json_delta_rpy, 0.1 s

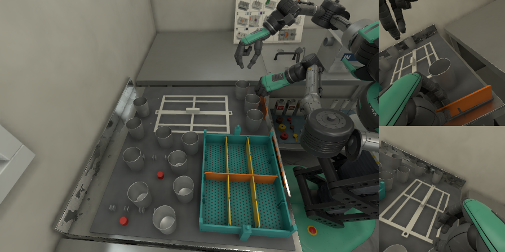R 491 -242 198, 10 26 -96, 100 -4 9, 13, tips 15 33 124, 24 61 125, 6 61 125, -10 40 66, -21 39 59. L 396 -252 52, 11 -24 -96, -99 0 -12, 4, tips 15 -36 124, 24 -54 125, 6 -56 125, -10 -40 66, -21 -39 60. Base. Camera 626 462 624, 11 -66 -74, -99 -8 -7

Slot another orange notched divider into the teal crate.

{"left": {"position": {"x": -0.1, "y": 0.0, "z": -0.7}, "grip": 0.00, "thumb": {"thumb_x": 0.1, "thumb_y": -1.4, "thumb_z": 0.0}, "index": {"index_x": 0.0, "index_y": 1.1, "index_z": 0.2}, "middle": {"middle_x": 0.0, "middle_y": 1.6, "middle_z": 0.1}}}
